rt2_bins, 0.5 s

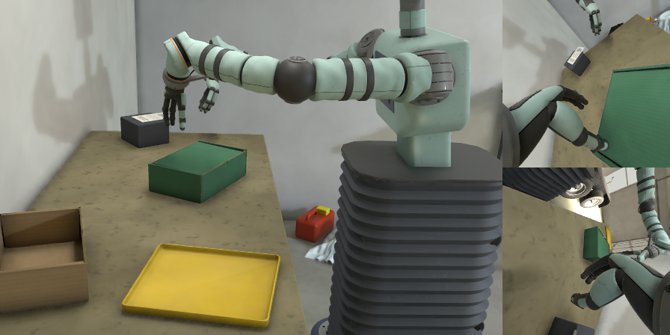R 595 -282 116, 43 13 -89, -31 95 -1, 29, tips 13 19 104, 18 60 105, 4 60 105. L 640 86 163, -6 11 -99, -45 89 12, 68, tips 13 1 105, 17 -79 105, 4 -79 106. Base. Camera 495 1439 537, -3 -94 -34, -100 2 4

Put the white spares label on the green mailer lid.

0 137 118 120 80 89 161 163 128 128 128 128 128 128 128 128 128 128 128 128 128 128 128 39 128 128 128 128 128 128 128 128 128 128 128 128
